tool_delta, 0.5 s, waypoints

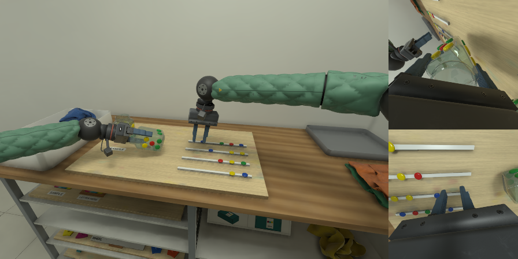R 22 358 626, -14 99 -3, -99 -14 -5, 31. L -202 364 643, 89 34 29, -45 66 60, 100. Camera 1264, 0 45 89, 100 0 0

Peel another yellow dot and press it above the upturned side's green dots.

R545382530517497522500 L499499500500500500490
